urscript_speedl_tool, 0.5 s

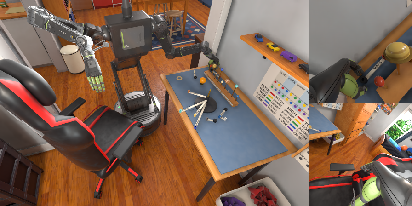R -305 615 712, 0 100 0, 39 0 -92, 96, tips 15 -12 123, 21 106 124, 4 106 125, -13 107 122, -28 104 102. L 498 872 1198, 1 100 -7, -100 0 -8, 35, tips 15 -22 124, 23 -72 125, 6 -72 125, -10 -40 66, -21 -39 59. Base. Camera 1604, 0 74 67, 100 1 0

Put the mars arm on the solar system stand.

speedl(in_tool([0.000, 0.000, 0.000, 0.00, 0.00, 0.00]), a=5) # right
rq_move(0) # right
set_thumb([0.000, 0.000, 0.000]) # right
set_index([0.000, 0.000, 0.000]) # right
set_middle([0.000, 0.000, 0.000]) # right
set_ring([0.000, 0.000, 0.000]) # right
set_little([0.000, 0.000, 0.000]) # right
speedl(in_tool([-0.001, 0.000, 0.011, 0.00, 0.00, 0.00]), a=5) # left
rq_move(198) # left
set_thumb([-0.001, -0.002, 0.003]) # left
set_index([0.001, 0.009, 0.002]) # left
set_middle([0.000, 0.009, 0.002]) # left
set_ring([0.000, -0.001, 0.001]) # left
set_little([-0.001, 0.000, 0.003]) # left
set_base([0.000, 0.000, 0.000])
